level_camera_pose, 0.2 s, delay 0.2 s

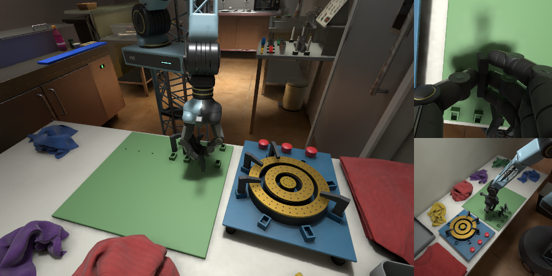R -28 423 502, -5 99 -16, -99 -3 13, 5, tips 0 -16 175, 30 14 178, 0 12 178, -30 11 177. Camera 533, -2 60 80, 100 3 0
R493606375495599484401497513005t500500500i500500500m500500500r500500500

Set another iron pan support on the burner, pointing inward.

R504586365495599484400497509000t500514494i500493497m500493497r500494498
